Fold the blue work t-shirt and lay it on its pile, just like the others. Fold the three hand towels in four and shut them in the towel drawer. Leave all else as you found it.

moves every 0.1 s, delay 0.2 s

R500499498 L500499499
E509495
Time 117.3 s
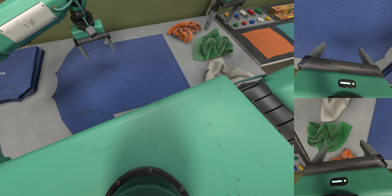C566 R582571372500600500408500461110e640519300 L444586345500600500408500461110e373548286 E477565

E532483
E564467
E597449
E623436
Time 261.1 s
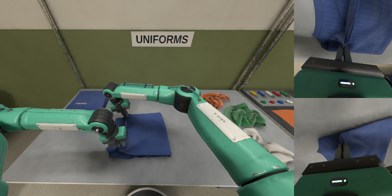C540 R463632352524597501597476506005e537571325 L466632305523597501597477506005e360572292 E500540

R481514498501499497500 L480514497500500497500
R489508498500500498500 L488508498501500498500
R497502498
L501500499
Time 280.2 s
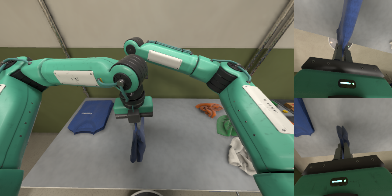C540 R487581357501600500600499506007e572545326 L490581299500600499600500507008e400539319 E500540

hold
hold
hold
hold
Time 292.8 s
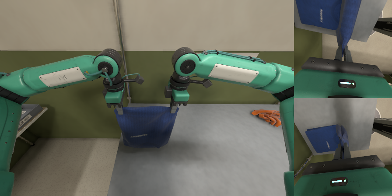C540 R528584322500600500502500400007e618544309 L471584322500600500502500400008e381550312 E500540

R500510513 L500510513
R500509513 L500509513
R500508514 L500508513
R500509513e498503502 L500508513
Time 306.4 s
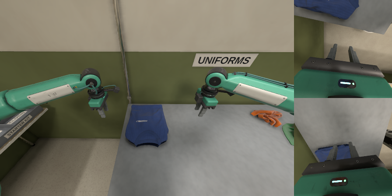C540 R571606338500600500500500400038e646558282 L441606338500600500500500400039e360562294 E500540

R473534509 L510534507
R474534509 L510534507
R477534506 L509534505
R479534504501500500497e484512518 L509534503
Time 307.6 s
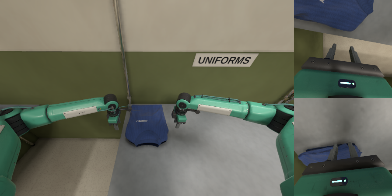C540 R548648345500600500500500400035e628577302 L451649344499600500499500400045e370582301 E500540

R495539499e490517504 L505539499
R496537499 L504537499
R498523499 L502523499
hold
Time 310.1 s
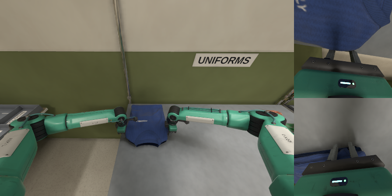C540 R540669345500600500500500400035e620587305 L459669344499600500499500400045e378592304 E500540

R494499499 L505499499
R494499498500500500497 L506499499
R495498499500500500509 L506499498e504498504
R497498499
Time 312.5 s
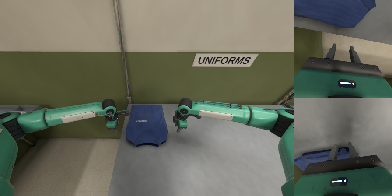C540 R553646340500600500500500400034e634575296 L446646340500600500499500400045e365579296 E500540

R515461485500500500503e514480486 L485461487
R515462484e516482483 L485462485
R515462482 L486462483500499500497
R514462481 L486462481
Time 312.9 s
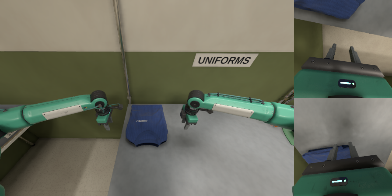C540 R560629334500600501500501400037e641566289 L440629335500600500499500400045e358571290 E500540

R514462480 L486463480
R514463479 L486463479e489483484
R514463478499500500503 L486463477e488483482
R514463477 L486464475e488486481
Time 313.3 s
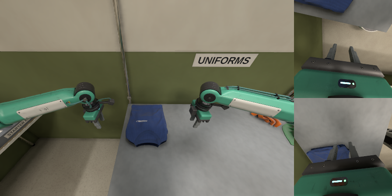C540 R566613326500600501500501400037e647561280 L434613327500600501500501400042e352564282 E500540

R512466477 L487467476
R507479485 L492479485
L497493494
hold
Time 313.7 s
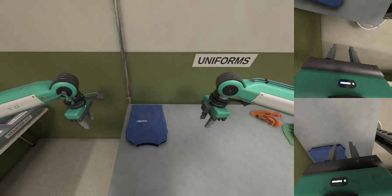C540 R571600318500600500500500400040e652557273 L428600318500600501500501400042e347560275 E500540

R500501500
L500499499
hold
R500498497 L500498497
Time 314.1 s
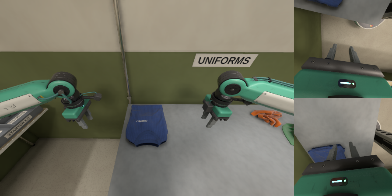C540 R571601317500600500500500400040e651557272 L428600318500600500500500400042e347560274 E500540

R500499497 L500499497
hold
hold
hold
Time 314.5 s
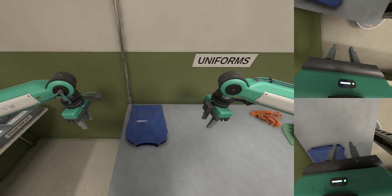C540 R571601317500600500500500400040e652557272 L428600318500600500500500400042e347560274 E500540

hold
B500497500
B499492500
B499487500
B499483500
B498478500
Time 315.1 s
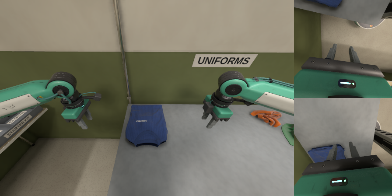C540 R571600317500600500500500400040e653557272 L429600317500600500500500400042e349560274 E500540

B497474500
B497469500
B497465500
B497460500
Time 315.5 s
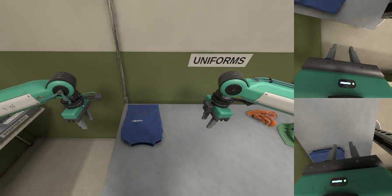C540 R571600317500600500500500400040e654557272 L428600317500600500500500400042e349560274 E500540

B497457500
B496453500
B495449500
B495445500
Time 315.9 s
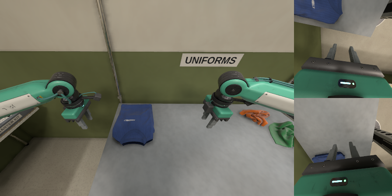C540 R571601317500600500500500400040e654557272 L428600318500600500500500400042e350560274 E500540

B495442500
B495440500
B495437500
B495434500
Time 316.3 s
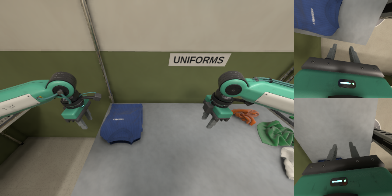C540 R571600317500600500500500400040e655557272 L428600318500600500500500400042e351560274 E500540

B494432500
B494430500
B494428500
B494427500
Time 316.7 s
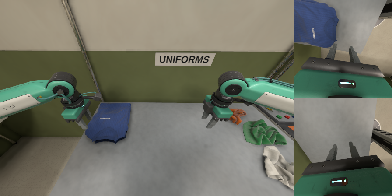C540 R571601317500600500500500400040e656557272 L428600317500600500500500400042e351560274 E500540

B493426500
B493425500
B493425500
B494425500
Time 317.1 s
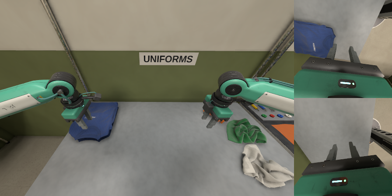C540 R571601317500600500500500400040e656557272 L428600317500600500500500400042e351560274 E500540

B494425500
B494425500
B493426500
B493427500
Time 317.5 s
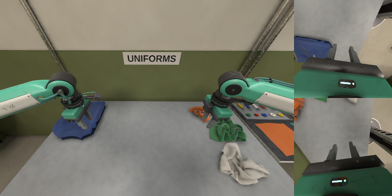C540 R571601317500600500500500400040e656557272 L428600318500600500500500400042e351560274 E500540

B494429500
B494430500
B494432500
B494434500
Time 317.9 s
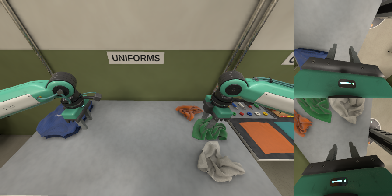C540 R571601317500600500500500400040e655557272 L428600318500600500500500400042e351560274 E500540

B495437500
B495440500
B495443500
B495446500
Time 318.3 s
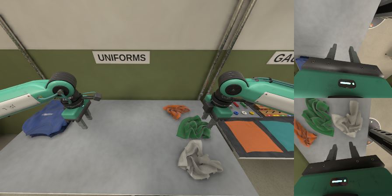C540 R571601317500600500500500400040e654557272 L428600318499600500500500400042e350560274 E500540

B496449500
B496453500
B496457500
B497461500
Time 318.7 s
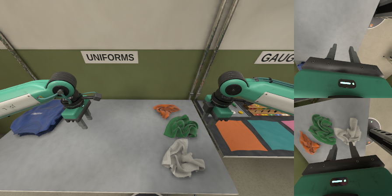C540 R571601317500600500500500400040e654557272 L428600318499600500500500400042e349560274 E500540

B497465500
B497470500
B498474500
B498479500
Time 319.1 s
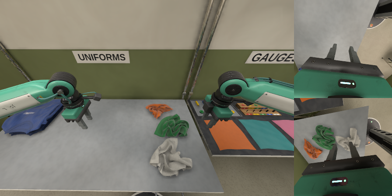C540 R571601317500600500500500400040e653557272 L428600318499600500500500400042e348560274 E500540

B499483500
B499488500
B499493500
hold
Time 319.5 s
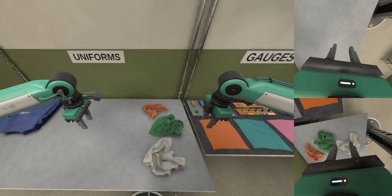C540 R571601317500600500500500400040e652557272 L428600318499600500500500400042e347560275 E500540

hold
hold
hold
hold
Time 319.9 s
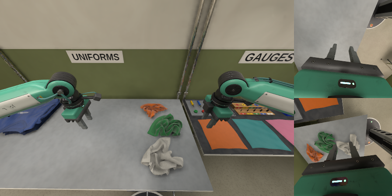C540 R571601317500600500500500400040e652557272 L428600318500600500500500400042e347560275 E500540

hold
hold
hold
R498503501 L512502497501493501500
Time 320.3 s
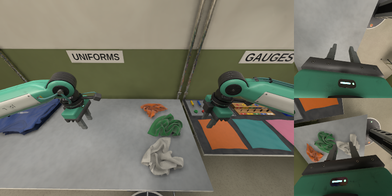C540 R571601317500600500500500400040e651557272 L428600318500600500500500400042e347560275 E500540

R497506504 L525506496502485502500
R498508506 L531509496502482503500
R498509506 L531510496501482503500
R498510505 L531510495501482502500
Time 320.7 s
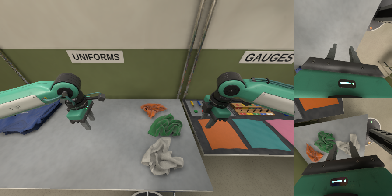C540 R570602318500600500500500400040e651557274 L435602317497600502514502401042e352560284 E500540

R498510505 L530512494502482502500
R498510506 L529514493502482503500e528502532
R498510507 L530516494502482503500
R498511507 L530517495502482502500
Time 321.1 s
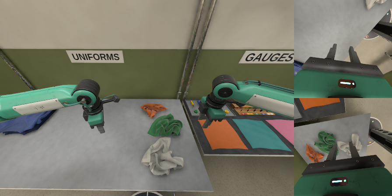C540 R569607321500600500500500400040e650559276 L448608315493600502540505408042e363562297 E500540

R499512507 L529518494502482502500
R499512507 L529518493502482502500
R499512507 L530519494502482502500
R499513507 L530521494502482502500
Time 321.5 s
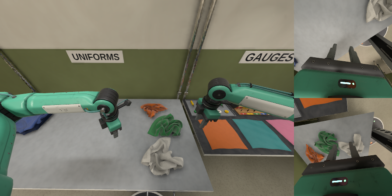C540 R569612324500600500500500400040e648561278 L461615313488599502563509423042e377565309 E500540

R500513508 L529521493502482503500
R499513507 L529521493502483503500e537512519
R499514507 L529522493503483503497e539511517
R500515508 L529524493504484505500e544502518
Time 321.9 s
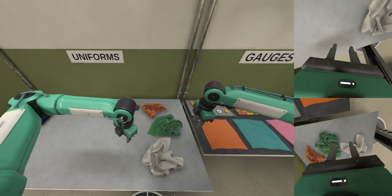C540 R568618328500600499500499400040e647563280 L474624310483599501580514442042e393571319 E500540

R501516509 L529527493505484507500e549499518
R502516510e497504505 L529529493505484507500
R502517509 L529531492505485507500e550511510
R501517509 L528533492505485508500e551513507
